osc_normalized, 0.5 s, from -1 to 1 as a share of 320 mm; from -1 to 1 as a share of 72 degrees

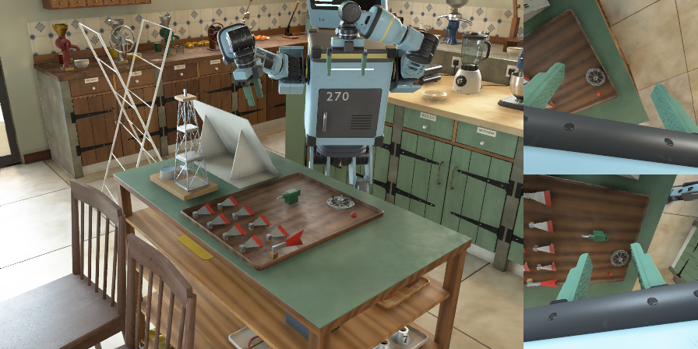R 514 -386 1251, -15 23 -96, -86 44 24, 50. L 361 -64 1306, 0 0 -100, 0 100 0, 110. Base. Camera 2186 -344 1692, -92 -1 -40, -1 100 -1

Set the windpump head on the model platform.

[0.076, 0.231, -0.162, -0.040, 0.210, -0.488, 0.09, 0.000, 0.000, 0.000, 0.000, 0.000, 0.000, -1.00, 0.000, 0.000, 0.000]
